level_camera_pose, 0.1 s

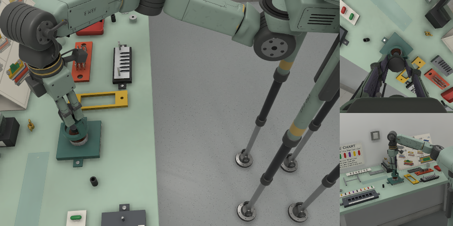R -238 612 441, 0 100 1, -70 0 71, 42. Base. Camera 759, 0 82 58, 100 0 0
R440653360500600501430500571042 B500500500

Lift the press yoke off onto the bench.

R443644360500600501437500578033
